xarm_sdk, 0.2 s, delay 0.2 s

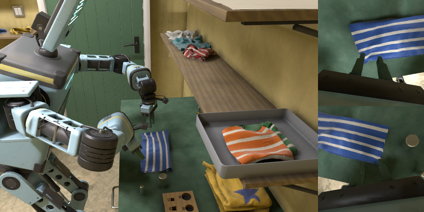R 427 -134 885, 39 17 -91, 38 -93 -1, 35. L 495 96 898, 7 -2 -100, -43 -90 -1, 32. Base. Camera 413 -1030 1600, 10 88 -47, 99 -11 0
right.set_servo_cartesian([427.5, -133.6, 885.5, -179.3, -25.1, 21.9])
right.set_gripper_position(271)
left.set_servo_cartesian([495.2, 96.1, 897.9, -179.6, -4.0, -25.4])
left.set_gripper_position(245)
base.move(0.0, 0.0, 0.0)

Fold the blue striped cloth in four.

right.set_servo_cartesian([427.3, -117.3, 885.1, -179.3, -25.1, 21.9])
left.set_servo_cartesian([495.2, 95.5, 897.8, -179.5, -4.0, -25.4])
base.move(0.0, -15.5, 0.0)
